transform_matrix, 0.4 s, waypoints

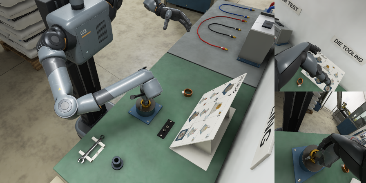R 457 -34 104, 2 0 -100, -68 73 -1, 29, tips 17 24 124, 26 69 125, 6 69 125, -13 40 67. L 467 228 405, 61 -75 -27, -78 -62 -3, 96, tips 17 13 122, 29 -106 123, 6 -107 125, -18 -107 121. Base. Camera 812 -577 918, -39 52 -76, 82 57 -3
right matrix: -0.730 -0.683 0.016 0.457 -0.683 0.730 0.005 -0.034 -0.015 -0.008 -1.000 0.104; gripper: 0.029; thumb: 0.017 0.024 0.124; index: 0.026 0.069 0.125; middle: 0.006 0.069 0.125; ring: -0.013 0.040 0.067
left matrix: 0.141 -0.782 0.608 0.467 -0.229 -0.623 -0.748 0.228 0.963 -0.034 -0.267 0.405; gripper: 0.096; thumb: 0.017 0.013 0.122; index: 0.029 -0.106 0.123; middle: 0.006 -0.107 0.125; ring: -0.018 -0.107 0.121
base: 0.000 0.000 0.000

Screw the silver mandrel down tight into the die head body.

right matrix: -0.732 -0.681 0.015 0.457 -0.681 0.732 0.004 -0.034 -0.014 -0.008 -1.000 0.104; gripper: 0.016; thumb: 0.017 0.030 0.124; index: 0.024 0.063 0.125; middle: 0.006 0.067 0.125
left matrix: 0.141 -0.782 0.607 0.467 -0.229 -0.623 -0.748 0.229 0.963 -0.034 -0.267 0.405
